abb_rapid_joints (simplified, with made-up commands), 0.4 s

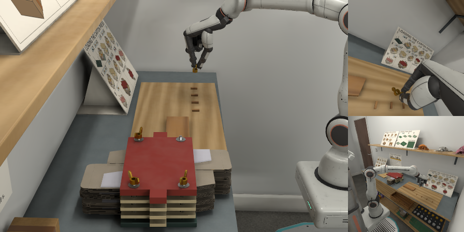R joints 41 -2 98 1 52 -37, 541 -331 184, 7 -4 -100, 91 -41 8, 0, tips 21 51 177, 24 72 178, 9 63 91, -14 60 81, -31 58 74. Torso joints 273. Base. Camera 622 1372 759, 0 -91 -42, -100 0 1
MoveAbsJ [40.7,-2.1,97.9,1.3,52.3,-37.3], v10, fine, tool0;
g_MoveTo 0.0;
Set_thumb [21.1,51.2,176.6];
Set_index [23.8,71.6,177.9];
Set_middle [9.0,63.3,91.3];
Set_ring [-14.4,60.2,81.5];
Set_little [-30.7,58.4,74.2];
Set_torso [272.6];
Set_base [0.0,0.0,0.0];

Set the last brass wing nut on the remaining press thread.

MoveAbsJ [29.7,-9.1,104.9,-4.7,51.2,-26.5], v300, fine, tool0;
Set_thumb [22.3,59.0,174.5];
Set_index [24.3,67.5,176.6];
Set_middle [9.0,62.8,91.9];
Set_ring [-14.7,60.2,81.3];
Set_little [-29.7,57.6,74.7];
Set_base [-0.2,-0.1,0.0];
